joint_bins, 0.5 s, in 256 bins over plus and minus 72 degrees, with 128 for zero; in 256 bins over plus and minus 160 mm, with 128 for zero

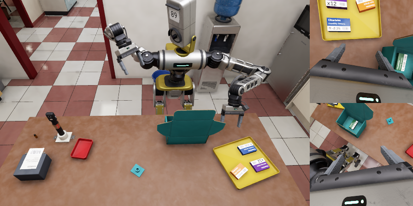R joints 64 133 -19 129 -26 81 -24, 217 -293 371, 41 40 -82, 70 -71 0, 110. L joints 72 69 -72 128 -118 77 60, 441 251 120, 49 -5 -87, -1 -100 5, 92. Torso joints 377. Base. Camera 1037 -241 947, -69 6 -72, 6 100 2

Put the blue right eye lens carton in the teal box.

128 128 128 128 128 128 128 255 128 124 122 92 127 116 113 255 128 128 128 128
